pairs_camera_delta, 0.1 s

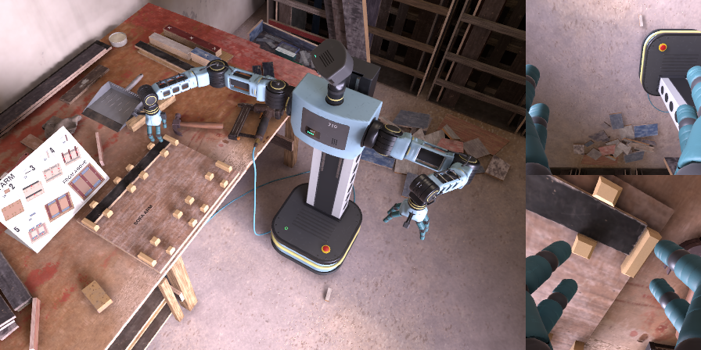R -460 -189 1944, 1 59 81, 8 -81 59, 65, tips 19 -41 131, 19 40 131, -19 40 131, -19 -41 131. L 495 170 1524, 1 59 81, -85 -42 31, 112, tips 19 66 131, 19 -66 131, -19 -66 131, -19 66 131. Base. Camera 2382, -1 -59 -81

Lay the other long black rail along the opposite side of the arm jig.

R: position x=+0 y=+1 z=+0 rotation rx=+0.1 ry=+0.0 rz=-0.1 thumb thumb_x=+0 thumb_y=+0 thumb_z=+0 index index_x=+0 index_y=+1 index_z=+0 middle middle_x=+0 middle_y=-1 middle_z=+0 ring ring_x=+0 ring_y=+1 ring_z=+0 | L: position x=-1 y=+1 z=+0 rotation rx=+0.0 ry=+0.1 rz=+0.0 | base forward=-37 left=+3 turn_left=+0.2
